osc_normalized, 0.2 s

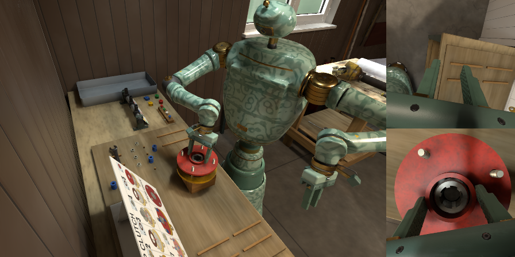R 452 -19 159, 26 4 -96, 16 -99 0, 73. L 399 413 220, 30 15 -94, 91 -35 24, 32. Base. Camera 988 414 832, -60 -52 -61, -69 72 5

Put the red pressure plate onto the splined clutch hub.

[-0.002, -0.002, -0.001, 0.000, 0.000, 0.000, 0.09, 0.000, 0.000, 0.000, 0.000, 0.000, 0.000, 0.42, 0.000, 0.000, 0.000]
